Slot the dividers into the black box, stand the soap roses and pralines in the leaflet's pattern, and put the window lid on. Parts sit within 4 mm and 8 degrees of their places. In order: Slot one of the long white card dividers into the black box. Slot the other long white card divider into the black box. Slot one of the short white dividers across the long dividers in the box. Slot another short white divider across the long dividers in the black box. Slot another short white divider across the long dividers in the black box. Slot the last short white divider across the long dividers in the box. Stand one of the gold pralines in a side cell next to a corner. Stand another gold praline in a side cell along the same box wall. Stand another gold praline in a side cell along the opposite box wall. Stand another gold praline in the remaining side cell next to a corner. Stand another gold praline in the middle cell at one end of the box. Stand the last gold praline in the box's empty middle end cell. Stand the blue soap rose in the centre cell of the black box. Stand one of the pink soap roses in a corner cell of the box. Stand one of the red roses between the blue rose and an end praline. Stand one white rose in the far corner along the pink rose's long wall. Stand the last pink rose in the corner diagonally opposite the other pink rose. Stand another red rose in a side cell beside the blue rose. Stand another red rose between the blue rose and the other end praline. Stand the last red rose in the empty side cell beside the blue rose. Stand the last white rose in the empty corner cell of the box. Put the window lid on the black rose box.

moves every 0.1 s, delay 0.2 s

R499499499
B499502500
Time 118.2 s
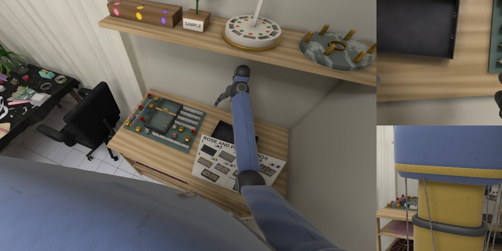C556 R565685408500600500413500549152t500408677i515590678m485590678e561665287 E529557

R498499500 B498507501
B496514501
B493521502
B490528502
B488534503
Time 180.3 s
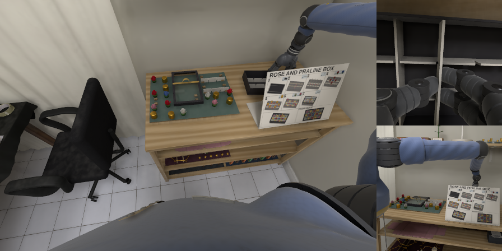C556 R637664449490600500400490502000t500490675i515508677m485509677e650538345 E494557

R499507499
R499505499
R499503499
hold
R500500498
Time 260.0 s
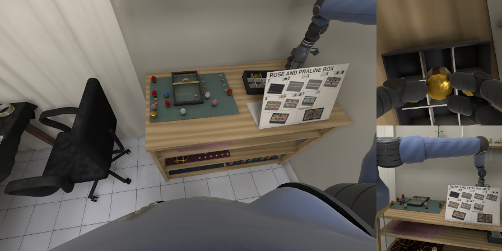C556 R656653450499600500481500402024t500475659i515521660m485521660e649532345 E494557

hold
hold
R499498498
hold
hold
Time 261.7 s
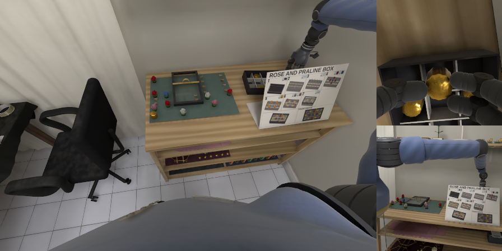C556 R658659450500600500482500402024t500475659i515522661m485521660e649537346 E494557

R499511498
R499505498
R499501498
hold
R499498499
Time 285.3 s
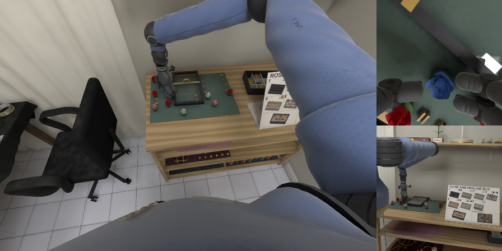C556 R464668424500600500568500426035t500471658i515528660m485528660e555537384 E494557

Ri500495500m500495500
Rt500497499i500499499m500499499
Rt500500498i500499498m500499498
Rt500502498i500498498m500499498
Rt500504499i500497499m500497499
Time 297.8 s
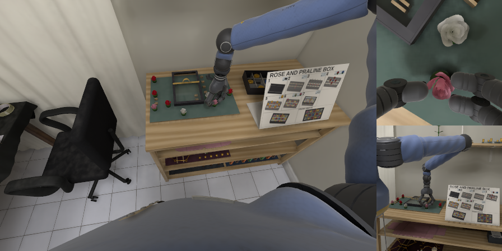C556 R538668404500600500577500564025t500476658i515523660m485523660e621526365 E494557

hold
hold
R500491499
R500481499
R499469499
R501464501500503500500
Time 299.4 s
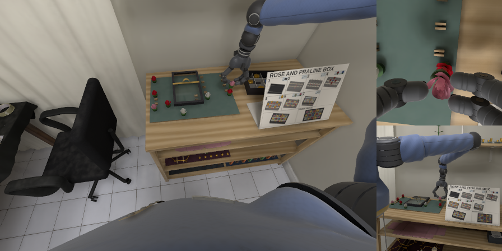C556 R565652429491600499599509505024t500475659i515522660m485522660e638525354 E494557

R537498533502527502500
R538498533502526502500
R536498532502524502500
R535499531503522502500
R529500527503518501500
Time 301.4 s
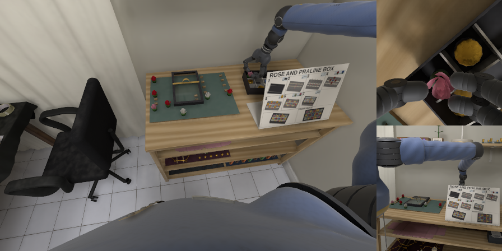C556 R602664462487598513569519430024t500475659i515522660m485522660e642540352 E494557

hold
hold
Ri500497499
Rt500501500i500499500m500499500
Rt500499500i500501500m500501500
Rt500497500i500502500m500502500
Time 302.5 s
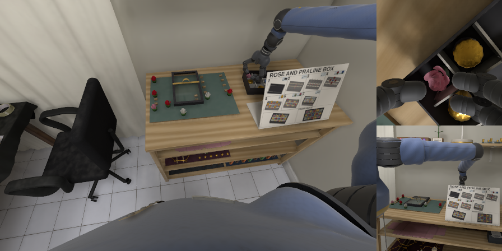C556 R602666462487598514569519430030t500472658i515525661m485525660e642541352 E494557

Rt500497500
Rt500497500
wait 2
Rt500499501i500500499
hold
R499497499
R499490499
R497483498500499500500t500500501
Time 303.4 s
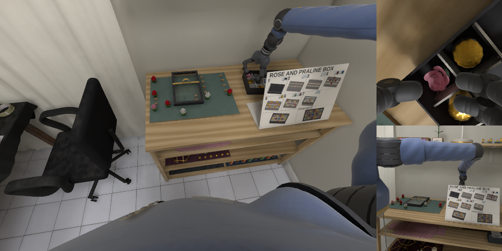C556 R603666463487598514569519430038t500468658i515528660m485529660e642541352 E494557

R490482490499491499500t500502500
R481486481498481498500
R473490475498473497500
R469496471497468496500e487487509
R469498472498467496500e484486511
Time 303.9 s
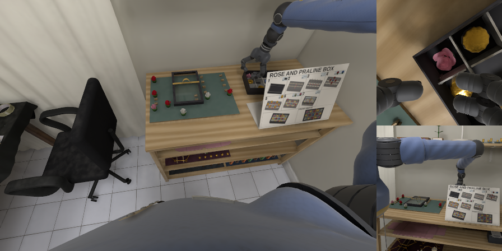C556 R597659457486599510582517445037t500469659i515528660m485529660e643536351 E494557

R470499473498466495500
R472498473499466495500
R471498472499467496500
R471498472500467496500
R470499472500468496500
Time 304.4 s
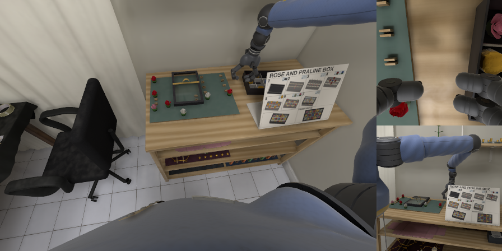C556 R581659442492600501600508506036t500470659i515528660m485529660e637528355 E494557

R471498473500472496500e484487508
R474499476501477497500
R480501482501484498500
R489502488500491499500
R495501494
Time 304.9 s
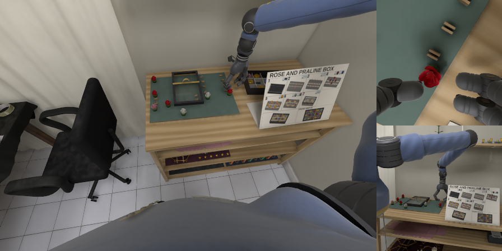C556 R566659429500600500583500555036t500470659i515528660m485529660e631520358 E494557

R498499498
hold
R499498499500500500500
R499500499
R499507499
R498514499
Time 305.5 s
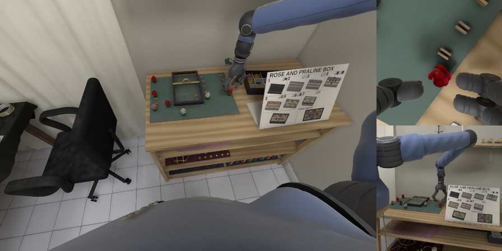C556 R564660427500600500580500560036t500470659i515528660m485529660e629519358 E494557

R498516499
R499513499
R499507499
R499501499
hold
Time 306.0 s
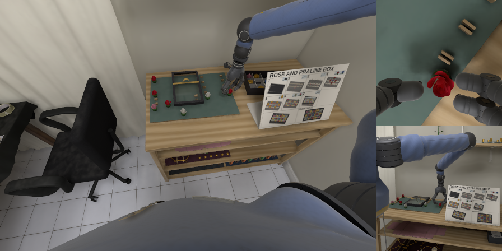C556 R564667427500600500580500560036t500470659i515528660m485529660e628524360 E494557

hold
Rt500504500i500496500m500496500
Rt500505500i500495500m500495500
Rm500495500
Rt500503500i500495500m500495500
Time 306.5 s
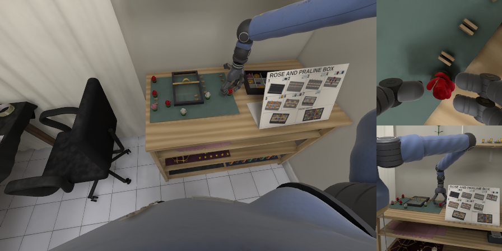C556 R564668427500600500580500560033t500471659i515527660m485527660e628524360 E494557

Rt500503500i500495500m500495500
Rm500495500
Rt500499499i500500499m500499499
Rt500501498i500499499m500498498
Rt500502498i500498499m500498498
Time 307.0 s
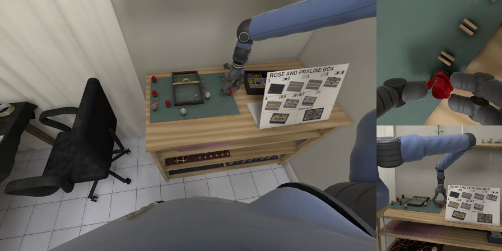C556 R564668427500600500580500560025t500475659i515522660m485522661e628524360 E494557

hold
Rt500504499i500497499m500497499
hold
hold
R499489499
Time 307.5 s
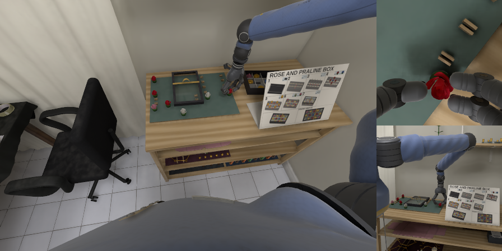C556 R564668427500600500580500560025t500474658i515522660m485522660e628524360 E494557

R500479499
R501467499500502500500
R505462500500505500500e505482492
R523471507500513500500e513492489
R541485512499521500500e525515486
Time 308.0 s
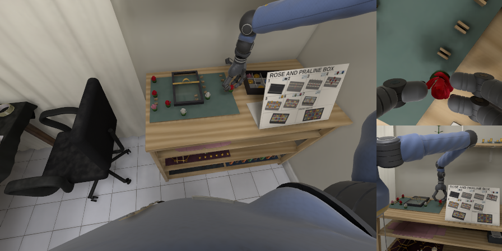C556 R564657427500600500582500558025t500475659i515522660m485522660e630520358 E494557

R552496514499526500500e527524486
R554499515500528499500e521518488
R552499514500530499500e515510490
R550498514500531499500
R550497514501531499500
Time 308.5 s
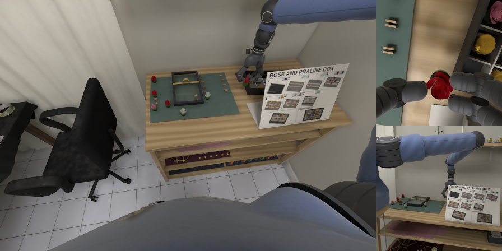C556 R589652434499600500599501517024t500475659i515522660m485522660e641523350 E494557

R553498514501532499500
R553499514500531499500
R552499514500530499500
R551498515501529499500
R548498514501526499500e498510504
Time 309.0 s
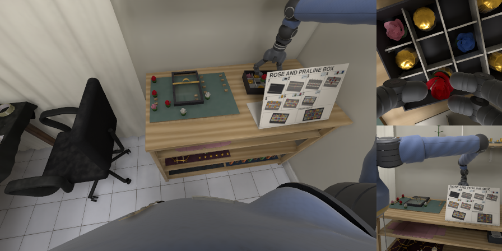C556 R618652442499600499591500458024t500475659i515522660m485522660e649528345 E494557

R543499512500522499500e495509506
R535500509501516499500e494510508
R523503506501510499500
R512505503501505499500
R504503500
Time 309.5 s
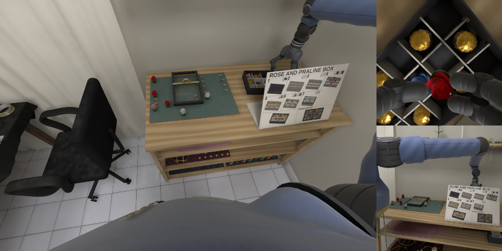C556 R642653449499600499566500425024t500475659i515522660m485522660e650533345 E494557

hold
R499497499500500499500
hold
R499498499
R499499499
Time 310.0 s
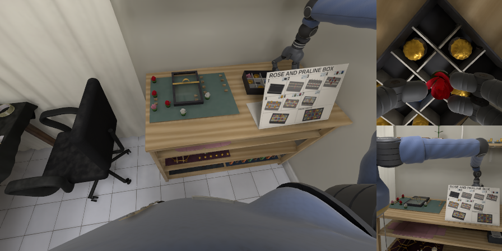C556 R644655450500600500564500423024t500475659i515522660m485522660e649534345 E494557

R499504499
R499509499
R499515498i500496498
R498518498
R498517499
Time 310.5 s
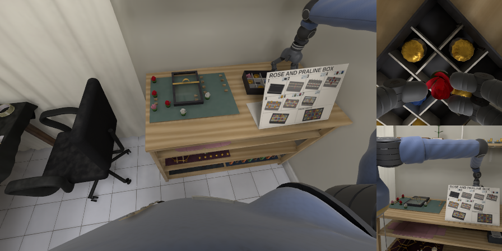C556 R644658450500600500564500423024t500475659i515522660m485522660e649536346 E494557

R499514499
R500510498
R499505498
R499501498
hold
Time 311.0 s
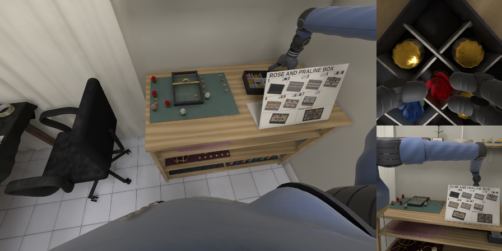C556 R644667450500600500564500423024t500475659i515521660m485521660e648541347 E494557

hold
Rt500503499i500497499m500498500
Rt500501500i500499500m500499500
Rt500499500i500501500m500501500
Rt500498500i500502500m500503500
Rt500496500i500504500m500504500
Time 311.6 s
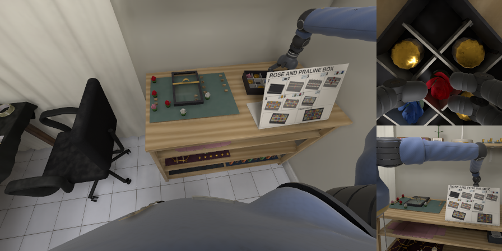C556 R644668450500600500564500423024t500475659i515521660m485521660e648541347 E494557

R499498499t500495500i500506500m500506500
Rt500497500
hold
Rm500502500
hold
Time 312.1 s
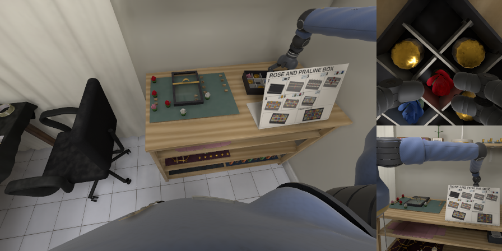C556 R644668450500600500564500423034t500470659i515527660m485527660e648541347 E494557

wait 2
R499489499
R497480498500502500500
R485478494500511500500
R471482489500520500500
R461489486500528500500e502500498
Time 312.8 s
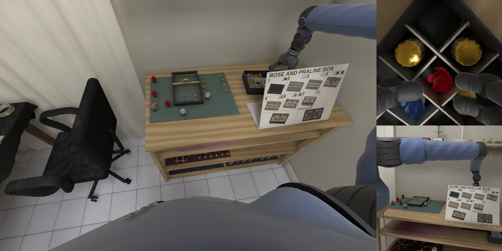C556 R644664449500600500563500422036t500470659i515528660m485529660e649539346 E494557

R456495484500534500500
R455498484500536500500
R457499485499536500500
R458499485499537501500
R457498485500538501500
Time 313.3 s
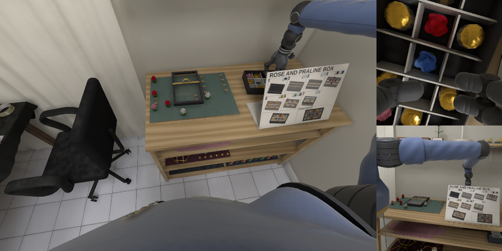C556 R623659443501600501513501401036t500470659i515528660m485529660e652538343 E494557

R458498485500538500500e496508505
R459498485500539500500e493506507
R459499485499538501500e492508508
R460499486499537501500e491510509
R460498486500537501500e492509508
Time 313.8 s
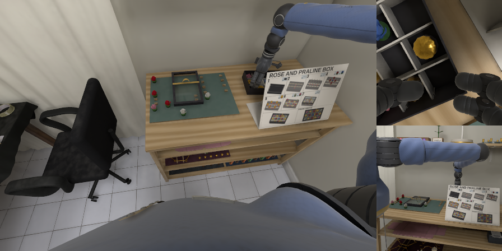C556 R601659435501600501443501418036t500470659i515528660m485529660e651542345 E494557

R459499485500537500500
R458498484500537500500
R456498483500536501500
R455499481499535501500
R452498480499530500500e480494516
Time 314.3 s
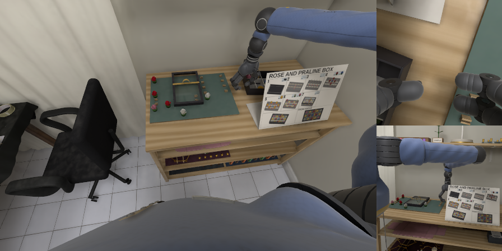C556 R578660428501600501403501475036t500470659i515528660m485529660e646548349 E494557

R450498478500523500500
R449497477500514500500e473467519
R450499475e466452521
R450497475e468469519
R450498474e471492517
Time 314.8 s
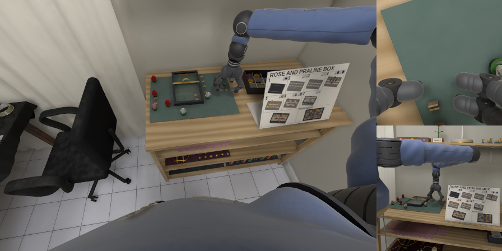C556 R552659417501600500403501524036t500470659i515528660m485529660e635541358 E494557

R452498476e472500516
R451499476e472504516
R450499475500500501500e469504516
R450499475
R451498476
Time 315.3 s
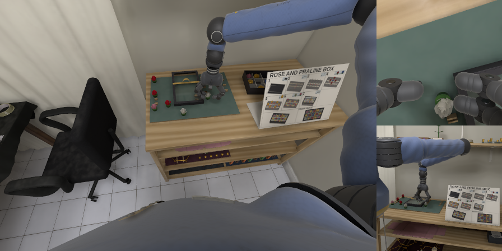C556 R525659404501600500403501525036t500470659i515528660m485529660e617533368 E494557

R451498477e463505515
R458500479e464491512
R466501482e466486509
R476501488e477493506
R485501492
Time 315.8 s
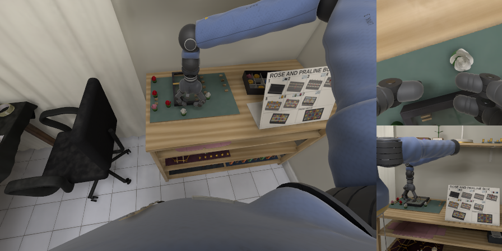C556 R499659392500600500403500525036t500470659i515528660m485529660e597532377 E494557

R493501496
hold
R499499499
hold
hold
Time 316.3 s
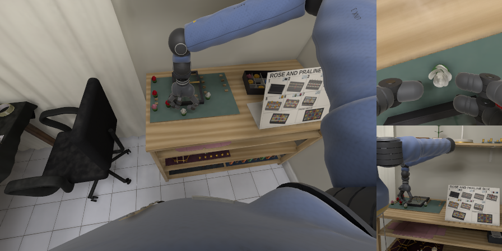C556 R492660388500600500403500525036t500470659i515528660m485529660e589531379 E494557

hold
hold
R500499499
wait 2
R499507499
R499515499
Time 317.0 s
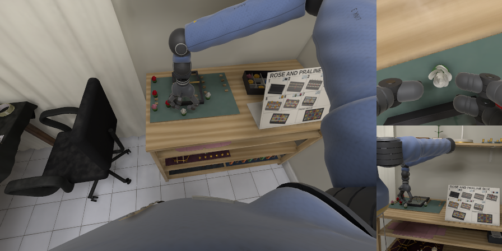C556 R492660388500600500403500525036t500470659i515528660m485529660e590531379 E494557

R499518499
R499514499
R500508498
R500501499
R499498499
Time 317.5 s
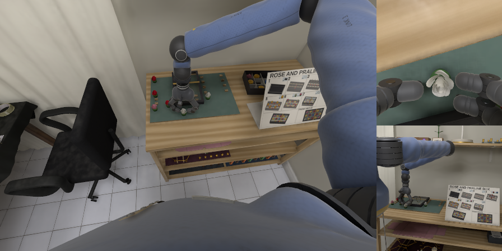C556 R492668388500600500403500525036t500470659i515528660m485529660e589536379 E494557

hold
Rt500505500i500496501m500495500
Rt500506500
Ri500495500m500495500
Rt500504500i500494500m500495500
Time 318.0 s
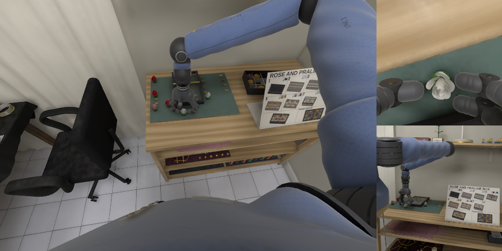C556 R492668388500600500403500525032t500472659i515526660m485527660e589537380 E494557

Ri500494500m500495500
Rt500499500i500495500m500495500
Rt500499499i500499499m500499499
Rt500502498i500498498m500498498
hold
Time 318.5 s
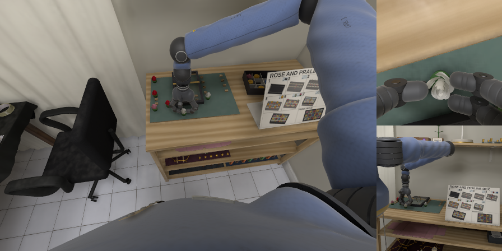C556 R492668388500600500403500525024t500475659i515521661m485521661e589537380 E494557

Rt500505498i500497498m500497499
hold
hold
R499490499
R499479499e503486498
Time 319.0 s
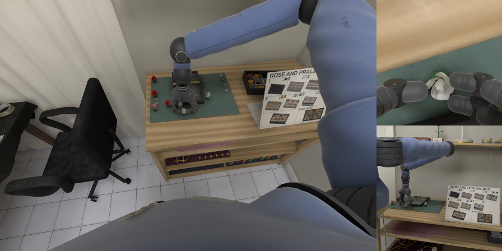C556 R492668388500600500403500525024t500475659i515521660m485522660e589537380 E494557

R500468499e505477496
R504464501500499499500
R520472509499497499500
R537484517499494499500
R546495521499493499500e537494487
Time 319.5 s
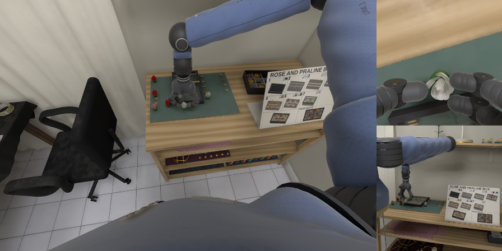C556 R494654389500600501403500523024t500475659i515521660m485522660e591527378 E494557

R547498521500493498500e531495488
R546498521500493498500e529498488
R546499521500492498500e529498487
R546499521500492498500e529496486
R547498521500492498500
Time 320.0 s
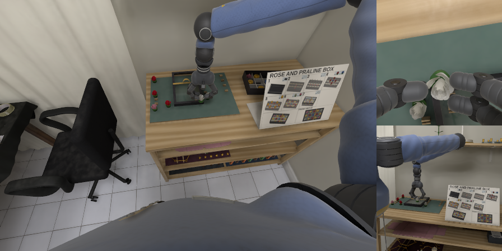C556 R519652401502600499401502510024t500475659i515521660m485522660e609524371 E494557

R547498521501491497500
R547499520501491497500
R545498520500491498500e521496487
R546498521500491498500
R546498521501491497500
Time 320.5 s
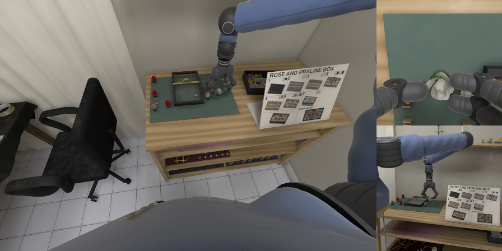C556 R546652413505600500400505493024t500475659i515521660m485522660e624522363 E494557

R547499521501491497500
R546498521501491498500e516499489
R547498521501490498500e515497489
R547498521502490497500e513498490
R546499520502491497500
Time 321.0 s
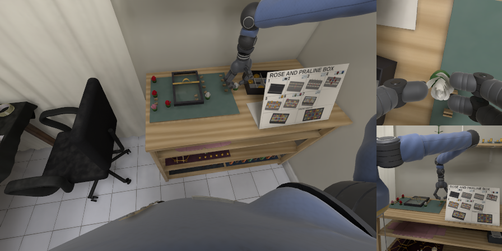C556 R572652425508600501404508475024t500475659i515521660m485522660e634520356 E494557

R546498520501491498500
R546497521501491498500e514509491
R546498521502491498500e514514492
R546498520502491497500e512513493
R546498520502491497500
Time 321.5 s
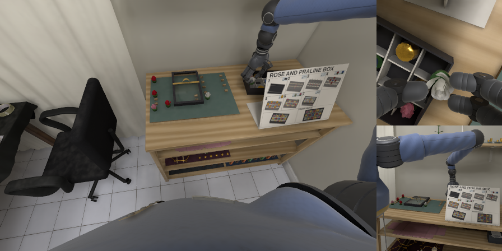C556 R598652437511599505410512458024t500475659i515521660m485522660e641521350 E494557

R546498521501491498500e509515495
R547499521501492498500e508516496
R546499520502492498500e504511499
R545498520502492498500
R546498520502492498500e502516501
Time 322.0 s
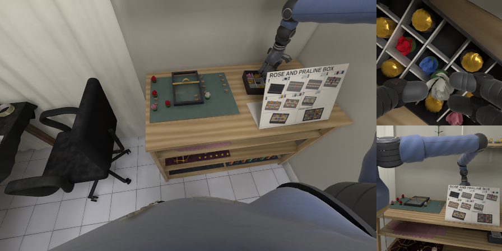C556 R625653449513599508419515444024t500475659i515521660m485522660e647527346 E494557

R545497520502493498500t500503499i500497499m500496498e500517503
R544499519502494498500e496514506
R536499517502495499500e493510508
R527501512502496499500e492508509
R516503507e493509508
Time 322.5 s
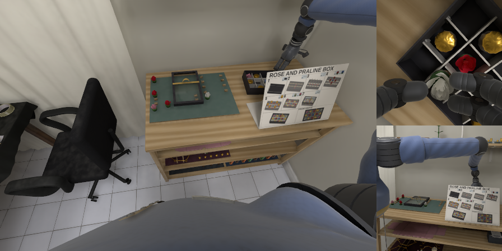C556 R650653460513598512428517433024t500475659i515521660m485521660e648532346 E494557

R508504503501499499500
R502502501
hold
hold
hold
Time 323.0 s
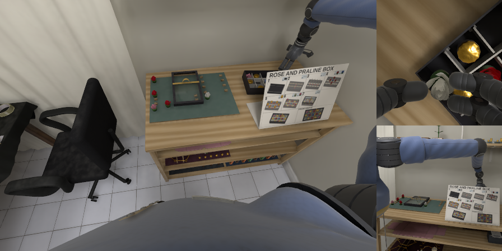C556 R657655463513598513430519431024t500475659i515521660m485521660e646534348 E494557

hold
hold
hold
R499497498
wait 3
R499503499500502500500
R498508500500504500500
